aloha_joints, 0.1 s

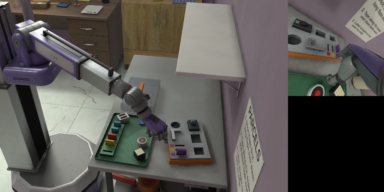R joints 28 80 151 6 -43 -9, 711 -315 82, 1 1 -100, 93 -36 0, 39, tips 15 7 122, 15 86 123, 7 36 86, -9 32 78, -18 32 70. Torso joints 650. Base. Camera 768 -1238 997, -10 80 -59, 99 13 0
[0.484, 1.399, 0.151, 0.108, -0.755, -0.163, 0.42, 0.015, 0.007, 0.122, 0.015, 0.086, 0.123, 0.007, 0.036, 0.086, -0.009, 0.032, 0.078, -0.018, 0.032, 0.070, 0.650, 0.000, 0.000, 0.000]

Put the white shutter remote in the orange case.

[0.461, 1.382, 0.110, -0.069, -0.741, 0.116, 0.42, 0.015, 0.007, 0.122, 0.015, 0.087, 0.123, 0.007, 0.036, 0.087, -0.009, 0.032, 0.078, -0.018, 0.032, 0.070, 0.650, 0.000, 0.000, 0.000]
